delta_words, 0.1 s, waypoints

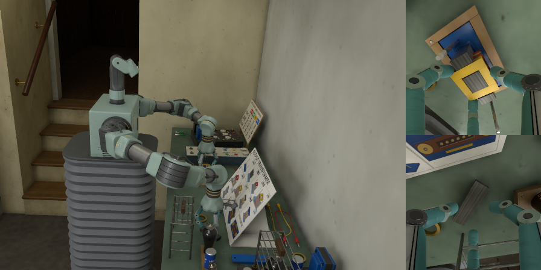R 98 877 1217, 0 100 0, -66 0 -75, 54, tips 0 -35 146, 31 17 146, -31 17 146. L 77 852 1720, 0 100 -1, 100 0 5, 65, tips 0 37 146, 36 -21 146, -36 -22 146. Base. Camera 1779, 3 36 93, 100 -8 0

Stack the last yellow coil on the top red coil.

R right 0 close 1t500500500i500500500m500500500 L down 1 tipaway 0 open 9t500505500i505497500m495497501 B500500500
